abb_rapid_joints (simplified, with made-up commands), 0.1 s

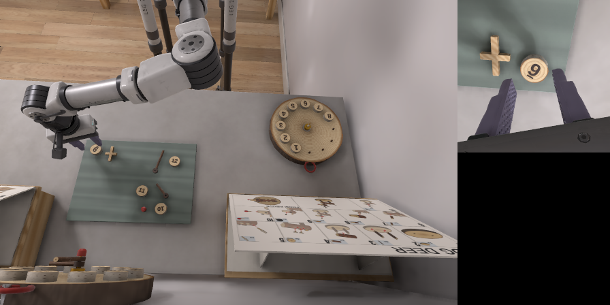R joints -13 100 102 104 82 77 -102, 633 -300 841, -1 1 -100, 23 -97 -1, 41. Torso joints 611. Base. Camera 970 70 1558, -38 7 -92, 5 100 5
MoveAbsJ [-13.1,100.0,102.0,104.0,82.3,76.8,-102.3], v10, fine, tool0;
g_MoveTo 40.6;
Set_torso [610.8];
Set_base [0.0,0.0,0.0];

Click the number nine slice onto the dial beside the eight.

MoveAbsJ [-13.2,99.3,102.5,103.9,83.1,76.0,-102.2], v80, fine, tool0;
Set_base [-0.1,0.0,0.0];
